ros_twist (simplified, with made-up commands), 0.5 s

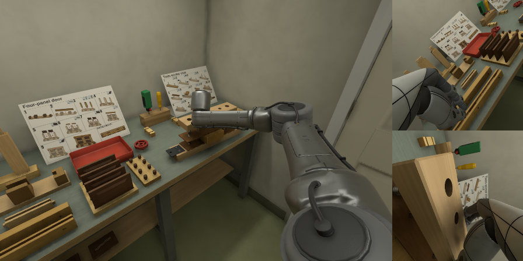R 749 -662 980, -1 -72 -70, 100 -6 4, 74, tips 11 6 134, 26 96 136, 7 96 136, -11 47 60. L 574 238 1053, 0 0 -100, -94 34 0, 0, tips 18 -45 134, 26 -55 135, 6 -53 135, -11 -45 65. Base. Head -40 31. Camera 125 -60 1420, 65 -55 -53, -64 -76 0

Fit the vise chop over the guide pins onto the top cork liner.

right_twist: {linear: {x: 0.001, y: -0.001, z: -0.026}, angular: {x: 0.00, y: 0.00, z: 0.00}}
right_gripper: {position: 0.059}
right_thumb: {thumb_x: 0.000, thumb_y: 0.000, thumb_z: 0.000}
right_index: {index_x: 0.000, index_y: 0.000, index_z: 0.000}
right_middle: {middle_x: 0.000, middle_y: 0.000, middle_z: 0.000}
right_ring: {ring_x: 0.000, ring_y: 0.000, ring_z: 0.000}
left_twist: {linear: {x: 0.000, y: 0.000, z: 0.000}, angular: {x: 0.00, y: 0.00, z: 0.00}}
left_gripper: {position: 0.000}
left_thumb: {thumb_x: 0.000, thumb_y: 0.000, thumb_z: 0.000}
left_index: {index_x: 0.000, index_y: 0.000, index_z: 0.000}
left_middle: {middle_x: 0.000, middle_y: 0.000, middle_z: 0.000}
left_ring: {ring_x: 0.000, ring_y: 0.000, ring_z: 0.000}
cmd_vel: {linear: {x: 0.000, y: 0.000}, angular: {z: 0.000}}
head: {pan: 0.00, tilt: 0.00}
